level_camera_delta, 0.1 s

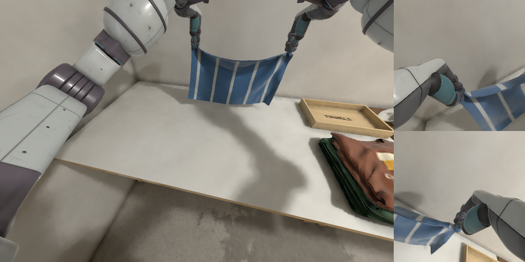R 402 157 661, 5 98 21, 22 -21 95, 0, tips 19 56 151, 31 64 155, 6 62 152. L -8 160 757, 5 98 20, -23 21 -95, 0, tips 20 -46 153, 31 -62 155, 8 -61 154. Base. Head 10 45. Camera 500, 0 71 71, 100 0 0

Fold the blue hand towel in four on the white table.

R480499511500498500500t506529485i497475488m500494497 L478499502500498500500t506464484i497524489m499510495 B498500488
